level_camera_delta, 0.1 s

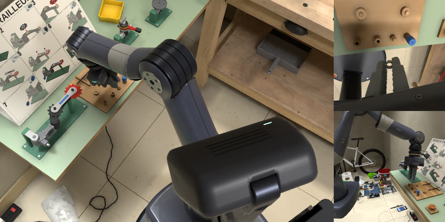R -104 1054 688, 32 94 8, 27 -17 95, 12. Base. Camera 1147, 5 87 49, 100 -6 0

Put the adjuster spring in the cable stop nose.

R492485465505470467496 B500500500
